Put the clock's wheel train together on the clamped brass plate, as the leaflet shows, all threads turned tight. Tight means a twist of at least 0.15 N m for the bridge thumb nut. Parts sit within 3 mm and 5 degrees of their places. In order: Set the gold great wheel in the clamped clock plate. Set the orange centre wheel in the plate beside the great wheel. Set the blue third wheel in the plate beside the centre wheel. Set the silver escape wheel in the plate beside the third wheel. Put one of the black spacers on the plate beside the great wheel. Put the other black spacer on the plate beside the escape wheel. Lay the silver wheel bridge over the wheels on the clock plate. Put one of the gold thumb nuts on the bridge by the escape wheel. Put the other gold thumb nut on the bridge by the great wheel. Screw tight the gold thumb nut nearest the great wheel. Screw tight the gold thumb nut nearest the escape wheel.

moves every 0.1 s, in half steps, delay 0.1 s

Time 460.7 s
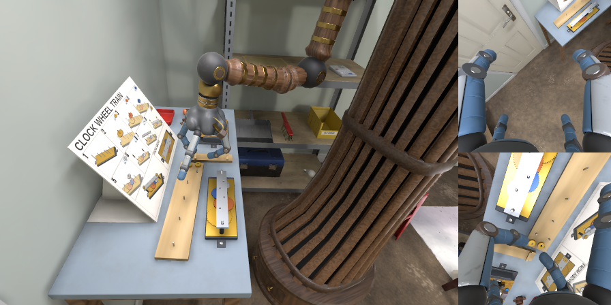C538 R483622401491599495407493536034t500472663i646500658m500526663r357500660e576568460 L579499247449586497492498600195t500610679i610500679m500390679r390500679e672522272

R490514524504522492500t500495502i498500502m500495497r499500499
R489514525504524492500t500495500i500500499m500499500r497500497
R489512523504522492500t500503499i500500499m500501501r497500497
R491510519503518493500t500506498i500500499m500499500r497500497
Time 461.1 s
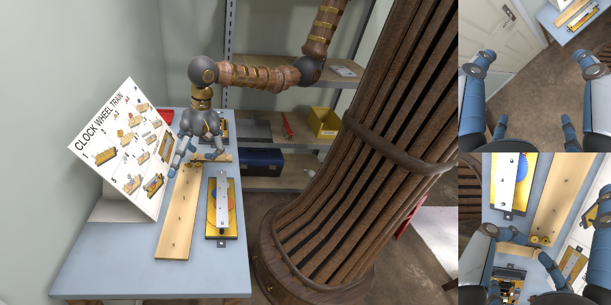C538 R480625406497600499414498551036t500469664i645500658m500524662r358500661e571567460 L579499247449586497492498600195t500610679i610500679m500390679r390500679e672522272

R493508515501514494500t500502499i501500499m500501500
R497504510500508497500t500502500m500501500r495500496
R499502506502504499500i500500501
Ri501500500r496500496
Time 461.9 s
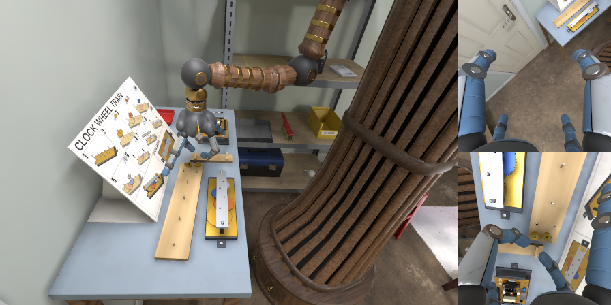C538 R479627408500600501418499558031t500474663i647500657m500525663r354500657e569566460 L579499247449586497492498600195t500610679i610500679m500390679r390500679e672522272

R502524503
R502534503
R502540503497500500500
R501542502
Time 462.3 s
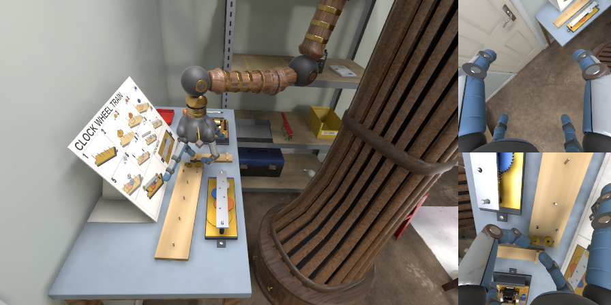C538 R479634408500600500418500558031t500474663i647500657m500525663r354500657e570567460 L579499247449586497492498600195t500610679i610500679m500390679r390500679e672522272

R501538502
R501528502
R501516504
R501506504
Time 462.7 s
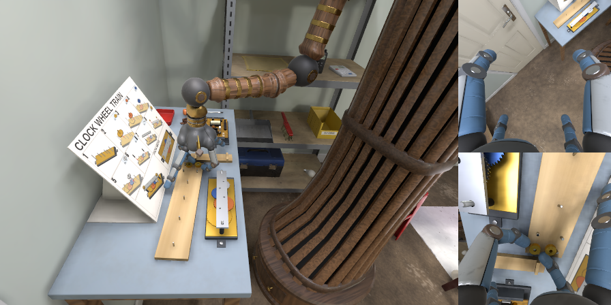C538 R479641408500600500418500558031t500474663i647500657m500525662r354500657e570567460 L579499247449586497492498600195t500610679i610500679m500390679r390500679e672522272

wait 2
Rt500501500m500500501
Rt500505500m500496500
hold
Rt500505500m500495500
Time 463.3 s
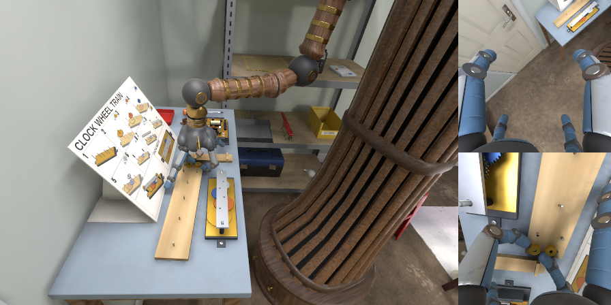C538 R479641408500600500418500558027t500477663i647500657m500524663r354500657e570567460 L579499247449586497492498600195t500610679i610500679m500390679r390500679e672522272

R501502502500498500500t500505500m500496500
Rm500496500
Rt500499500m500499500
Rt500501499i499500501m500497498r501500501
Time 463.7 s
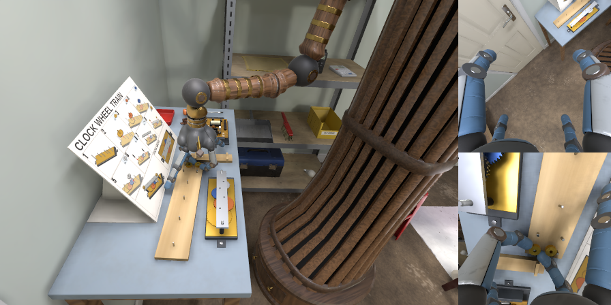C538 R479641408500600500418500557020t500481663i647500657m500520663r354500657e570567460 L579499247449586497492498600195t500610679i610500679m500390679r390500679e672522272

R501498502t500503497i496500504m500495496r505500504
R501490502t500505497i491500507m500493496r507500506
R501466502i491500507r508500506
R502440503i492500506r508500506
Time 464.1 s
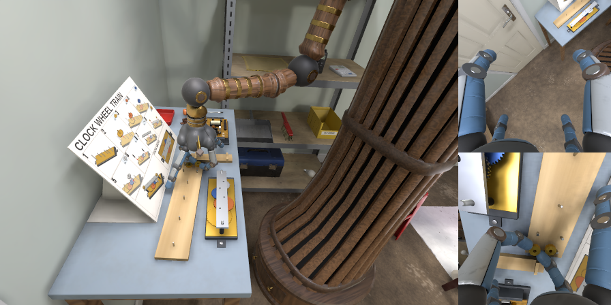C538 R479638408500600500418500557018t500481662i638500664m500519662r360500663e570567460 L579499247449586497492498600195t500610679i610500679m500390679r390500679e672522272

R506418501i492500506r508500506
R509410496502498499500i492500505r508500505
R512434489502484499500i492500505r508500505
R517466486500470500500i492500505r508500505
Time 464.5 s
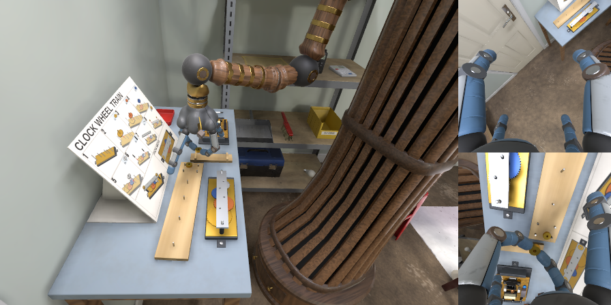C538 R481621407500600500415500553018t500481662i629500670m500519662r371500670e570567460 L579499247449586497492498600195t500610679i610500679m500390679r390500679e672522272

R520484483500464500500i492500505r508500505
R523492484500464497500i492500504r509500505
R523494484500462497500
R521496485500462500500
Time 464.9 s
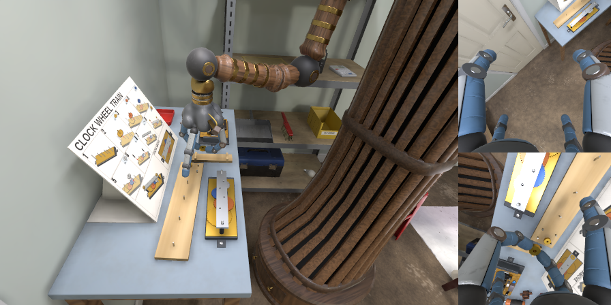C538 R485619402500600500404500526018t500481662i619500676m500519662r380500675e571567459 L579499247449586497492498600195t500610679i610500679m500390679r390500679e672522272

R521498485500464500500i496500502r504500501
R520498483500464500500
R520498483500464500500
R523498484499464498500
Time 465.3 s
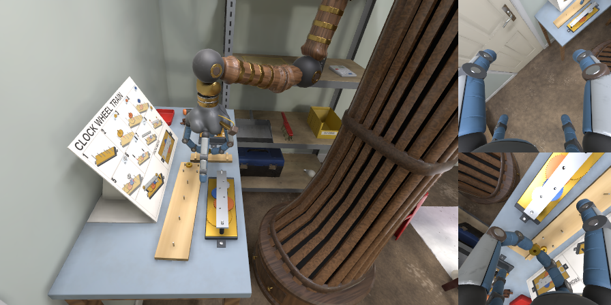C538 R490619398500600500400500498018t500481662i616500677m500519662r384500677e573567459 L579499247449586497492498600195t500610679i610500679m500390679r390500679e672522272

R523500484499464498500
R521500485498464501500
R521500485498464501500
R521502485500464500500
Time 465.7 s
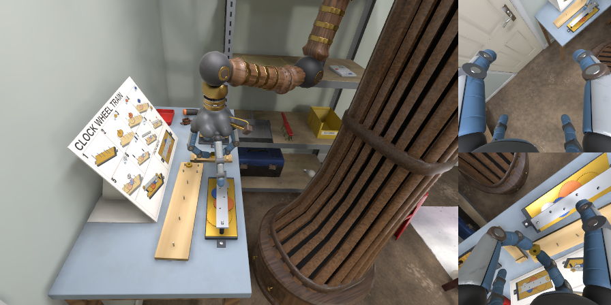C538 R495619394500600500405500470018t500481662i615500677m500519662r384500676e575567459 L579499247449586497492498600195t500610679i610500679m500390679r390500679e672522272

R521504485500464500500
R521506485500464500500
R518508487500466500500
R516512488500472500500
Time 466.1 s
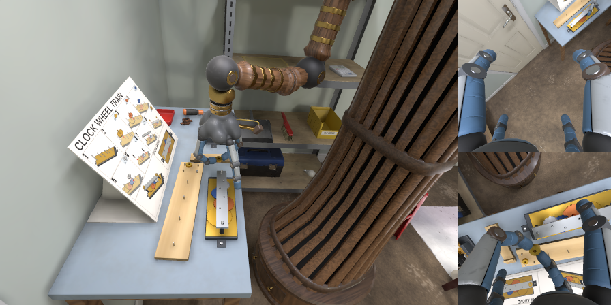C538 R499620390500600500417500444018t500481662i615500677m500519662r384500676e576567459 L579499247449586497492498600195t500610679i610500679m500390679r390500679e672522272

R513522491500484500500
R510530493
R506520498
hold
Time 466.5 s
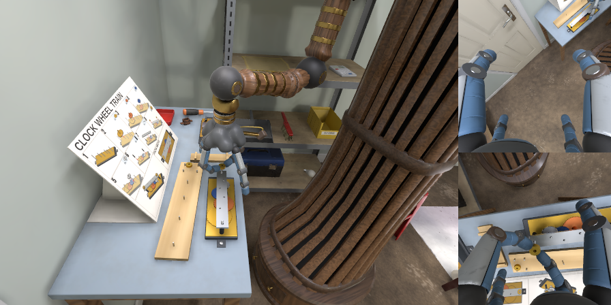C538 R501626388500600501421501438018t500481662i615500677m500519662r384500676e577568458 L579499247449586497492498600195t500610679i610500679m500390679r390500679e672522272

hold
R501500504
hold
R501502504
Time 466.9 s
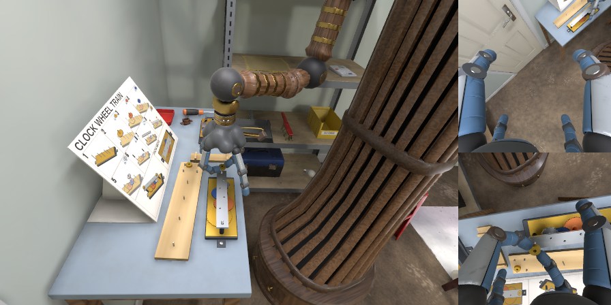C538 R501626389500600500421500439018t500481662i615500677m500519662r384500676e577568459 L579499247449586497492498600195t500610679i610500679m500390679r390500679e672522272

R501506502
R501510502
R502510503
R502510503
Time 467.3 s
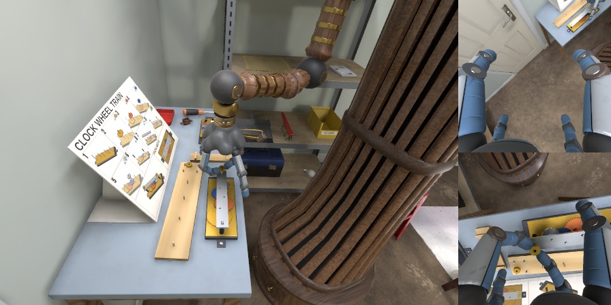C538 R501628389500600500421500439018t500481662i615500677m500519662r384500676e578568459 L579499247449586497492498600195t500610679i610500679m500390679r390500679e672522272

R501510502
R501506502
hold
R502500503
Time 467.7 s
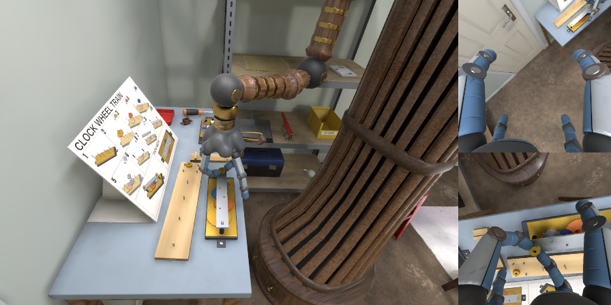C538 R501629389500600500421500439018t500482662i615500677m500519662r384500676e578568459 L579499247449586497492498600195t500610679i610500679m500390679r390500679e672522272

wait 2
Rt500502499m500496498
R502500503500498500500t500499500m500499500
Rm500501500
R501498502t500498500m500502500
Rt500498500m500502500
R500496503t500497500i502500499m500503500r498500499
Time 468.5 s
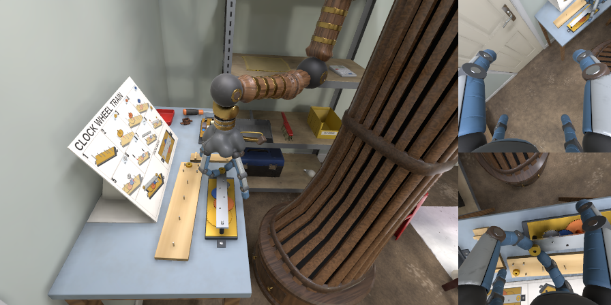C538 R501629389500600501422500438022t500480662i615500677m500521662r384500676e578568459 L579499247449586497492498600195t500610679i610500679m500390679r390500679e672522272

R500492503t500496500m500504500
R500486503i510500495m500503500r490500495
R500466503t500498500i517500490r481500490
R495450506500502500500t500498501i520500488r482500490
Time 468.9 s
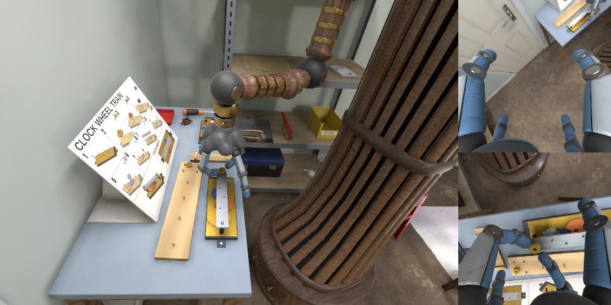C538 R501625389500600500422500438029t500476662i625500673m500525662r374500672e577568459 L579499247449586497492498600195t500610679i610500679m500390679r390500679e672522272

R471454521500506500500i516500489r485500490
R442470539499512498500i512500490r489500491
R424494549499516498500i508500493r491500493
R419516552500518500500e453492506
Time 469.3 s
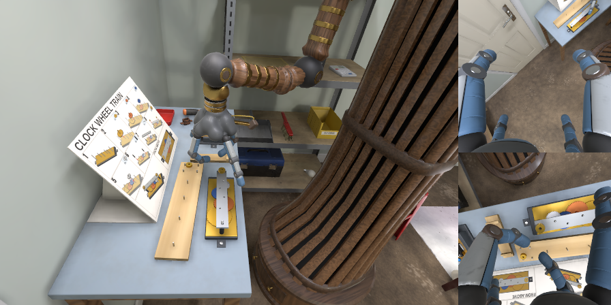C538 R490619396501600500417500445031t500474663i643500660m500525662r357500660e571567458 L579499247449586497492498600195t500610679i610500679m500390679r390500679e672522272

R419530552500518500500i503500498
R425532550500516500500
R445526537500512503500
R466516524500508503500
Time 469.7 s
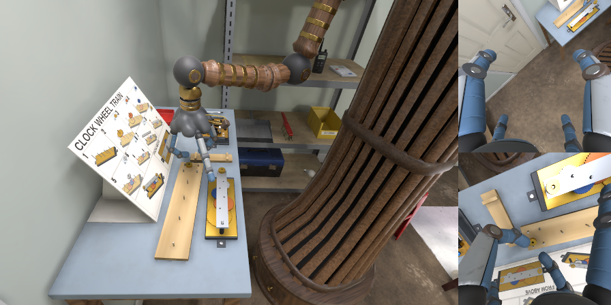C538 R473626406501600500411501455031t500474663i646500658m500525662r354500658e562565460 L579499247449586497492498600195t500610679i610500679m500390679r390500679e672522272

R486508512r500500499
R496500505
Rr498500498
hold
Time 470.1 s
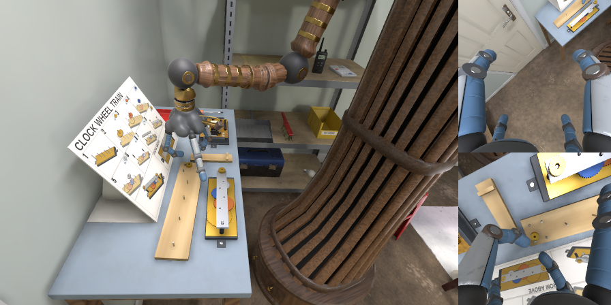C538 R471627407500600500410500456031t500474663i646500658m500525662r358500661e561565460 L579499247449586497492498600195t500610679i610500679m500390679r390500679e672522273

R501502502
R501510502
R501520502
R501532504500498500500
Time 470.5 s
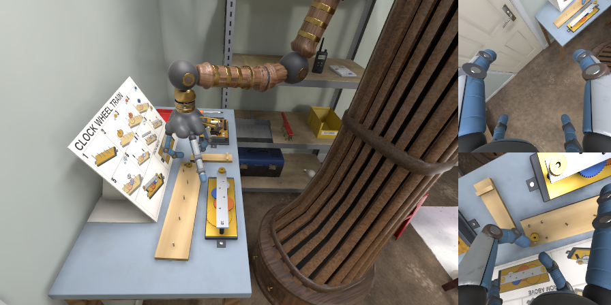C538 R471630407500600500410500456031t500474663i646500658m500525662r356500659e561565460 L579499247449586497492498600195t500610679i610500679m500390679r390500679e672522272

R500538503
R501542502500498503500
R501540502
R502530503500498500500
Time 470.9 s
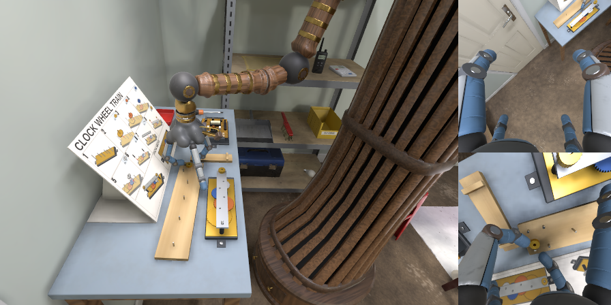C538 R471639407500600500411500455031t500474663i646500658m500525662r356500659e561565460 L579499247449586497492498600195t500610679i610500679m500390679r390500679e672522272

R501518504
R500508503
hold
Rm500501501
hold
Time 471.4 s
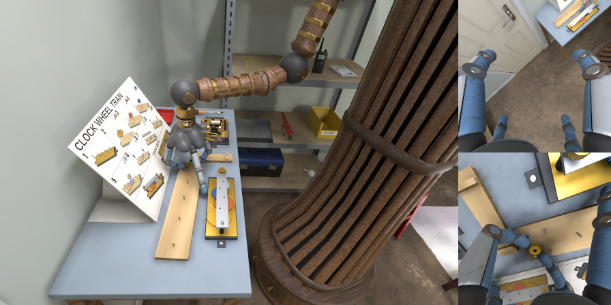C538 R471641407500600500411500454031t500474662i646500658m500525662r356500659e561565460 L579499247449586497492498600195t500610679i610500679m500390679r390500679e672522272

Rt500502501m500498501r498500498
Rt500504501m500496501
Rt500505500
Rt500505500m500495500
Rt500505500m500495500
